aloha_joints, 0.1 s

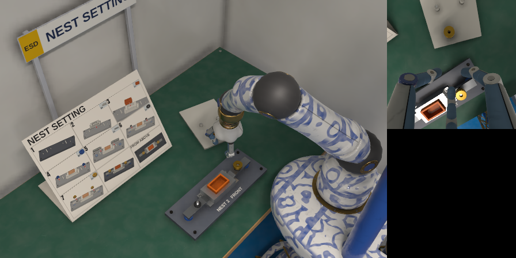R joints -60 42 -55 130 58 27 116, 439 46 97, 16 -14 -98, -89 -45 -8, 44, tips 0 -30 146, 26 15 146, -26 15 146. Torso joints 583. Base. Camera -119 784 1214, 45 -48 -75, -73 -68 0
[-1.056, 0.737, -0.963, 2.262, 1.018, 0.476, 2.019, 0.31, 0.000, -0.030, 0.146, 0.026, 0.015, 0.146, -0.026, 0.015, 0.146, 0.583, 0.000, 0.000, 0.000]

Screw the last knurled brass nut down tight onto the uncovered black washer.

[-1.045, 0.743, -0.942, 2.234, 0.955, 0.425, 1.929, 0.31, 0.000, -0.030, 0.146, 0.026, 0.015, 0.146, -0.026, 0.015, 0.146, 0.583, 0.000, 0.000, 0.000]
